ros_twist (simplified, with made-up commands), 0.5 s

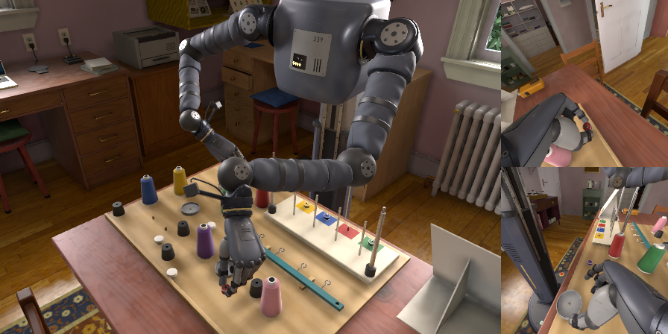R 187 -220 58, -55 10 -83, 17 99 0, 48, tips 15 3 124, 15 90 125, 7 43 74, -10 40 66, -21 39 60. L 682 199 149, 33 -11 -94, -33 -94 0, 4, tips 15 -34 124, 16 -62 125, 7 -44 64, -10 -41 58, -21 -41 53. Base. Camera 1048 582 746, -65 -56 -52, -65 76 -1

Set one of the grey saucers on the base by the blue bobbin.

right_twist: {linear: {x: -0.041, y: -0.014, z: -0.007}, angular: {x: 0.00, y: 0.00, z: 0.08}}
right_gripper: {position: 0.048}
right_thumb: {thumb_x: 0.000, thumb_y: 0.000, thumb_z: 0.000}
right_index: {index_x: 0.000, index_y: 0.000, index_z: 0.000}
right_middle: {middle_x: 0.000, middle_y: 0.000, middle_z: 0.000}
right_ring: {ring_x: 0.000, ring_y: 0.000, ring_z: 0.000}
right_little: {little_x: 0.000, little_y: 0.000, little_z: 0.000}
left_twist: {linear: {x: -0.163, y: -0.015, z: 0.081}, angular: {x: 0.00, y: 0.00, z: -0.69}}
left_gripper: {position: 0.000}
left_thumb: {thumb_x: 0.001, thumb_y: -0.005, thumb_z: -0.001}
left_index: {index_x: 0.001, index_y: 0.005, index_z: -0.001}
left_middle: {middle_x: 0.000, middle_y: -0.002, middle_z: -0.002}
left_ring: {ring_x: -0.002, ring_y: -0.001, ring_z: -0.002}
left_little: {little_x: -0.001, little_y: -0.002, little_z: -0.002}
cmd_vel: {linear: {x: 0.000, y: 0.000}, angular: {z: 0.000}}
